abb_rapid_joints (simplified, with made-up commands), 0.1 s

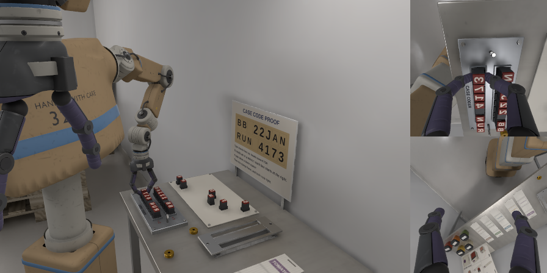R joints 160 36 -146 104 -77 48 46, 338 -371 481, 0 0 -100, 0 100 0, 126, tips 0 -74 146, 0 74 147. L joints 33 80 -122 130 -2 -49 -40, 37 387 45, 0 1 -100, 73 68 1, 16, tips 0 17 145, 0 -16 146. Torso joints 703. Base. Camera 580 -618 630, -26 92 -30, 96 28 0
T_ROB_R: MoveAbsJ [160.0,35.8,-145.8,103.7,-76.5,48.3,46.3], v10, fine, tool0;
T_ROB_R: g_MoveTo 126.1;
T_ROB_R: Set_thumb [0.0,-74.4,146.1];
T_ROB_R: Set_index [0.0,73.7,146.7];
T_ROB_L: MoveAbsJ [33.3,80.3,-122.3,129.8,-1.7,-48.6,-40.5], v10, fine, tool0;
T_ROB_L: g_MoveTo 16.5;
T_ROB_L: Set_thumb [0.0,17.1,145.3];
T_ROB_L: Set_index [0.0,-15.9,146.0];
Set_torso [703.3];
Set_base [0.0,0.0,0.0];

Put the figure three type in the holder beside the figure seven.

T_ROB_R: MoveAbsJ [160.0,35.9,-145.8,103.8,-76.5,48.3,46.3], v10, fine, tool0;
T_ROB_R: Set_index [0.0,73.6,146.8];
T_ROB_L: MoveAbsJ [32.8,79.6,-122.4,129.1,-0.8,-48.6,-40.7], v30, fine, tool0;
T_ROB_L: g_MoveTo 1.5;
T_ROB_L: Set_thumb [0.0,5.2,140.8];
T_ROB_L: Set_index [0.0,1.5,138.3];
Set_base [0.1,0.0,0.0];
